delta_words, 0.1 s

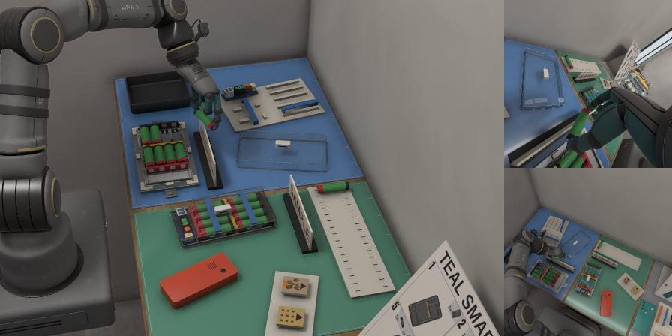R -83 928 1227, 1 100 0, 59 0 -81, 40, tips 13 2 104, 13 73 105, 6 37 55. Base. Camera 1043, 1 66 75, 100 -1 0

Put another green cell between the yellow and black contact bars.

R left 52 down 15 away 29 cw 13 close 15t500507500i501492500m500500500 B500500500
